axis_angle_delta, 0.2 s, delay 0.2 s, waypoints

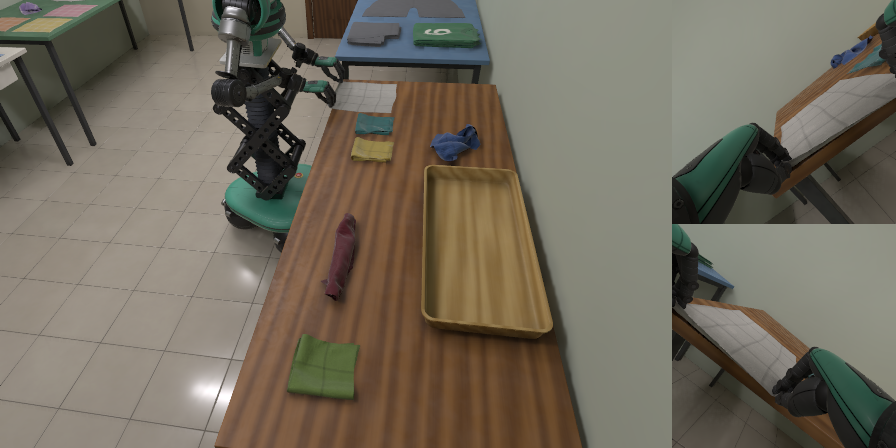R 307 -60 795, 49 6 -87, 87 10 49, 0, tips 13 40 125, 23 47 124, 4 52 125, -13 47 122, -27 49 110. L 313 156 796, 50 -5 -86, -86 9 -51, 0, tips 15 -47 121, 20 -57 126, 4 -54 124, -13 -51 122, -28 -53 109. Base. Camera 606 -1825 1680, -13 74 -66, 99 14 -3

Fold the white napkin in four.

right position: 0.5 -0.2 1.4; rotation: 0.02 1.00 0.00 1.3; gripper: 0.0; thumb: 0.5 2.6 -1.1; index: -0.3 -1.1 -0.5; middle: 0.0 -0.7 -0.3; ring: 0.0 0.1 0.0; little: 0.0 0.0 0.0
left position: 0.6 0.1 1.3; rotation: 0.13 0.99 0.04 2.1; thumb: 0.2 -1.3 -0.6; index: -0.1 1.3 -0.5; middle: 0.0 0.3 -0.1; ring: 0.0 0.0 0.0; little: 0.0 -0.1 0.0
base: 0.0 0.0 0.0
